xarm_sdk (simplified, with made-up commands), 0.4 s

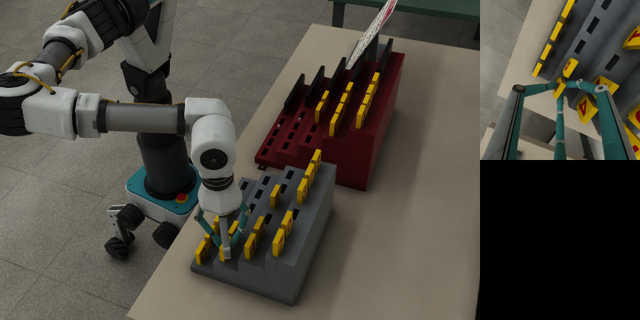R 571 -427 884, 0 0 -100, 99 15 0, 16, tips 0 -11 200, 13 9 199, -14 8 199. Base. Camera 985 -941 1772, -41 59 -70, 85 53 -5
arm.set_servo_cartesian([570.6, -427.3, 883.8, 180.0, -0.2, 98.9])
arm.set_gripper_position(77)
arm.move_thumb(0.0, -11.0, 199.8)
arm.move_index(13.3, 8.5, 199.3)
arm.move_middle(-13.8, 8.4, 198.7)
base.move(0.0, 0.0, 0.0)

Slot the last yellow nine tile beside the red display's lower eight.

arm.set_servo_cartesian([570.8, -416.7, 963.9, 180.0, -0.2, 98.8])
arm.set_gripper_position(5)
arm.move_thumb(0.0, -2.0, 197.0)
arm.move_index(11.3, 0.9, 197.7)
arm.move_middle(-13.6, 2.2, 197.6)
base.move(0.0, -0.2, 0.0)
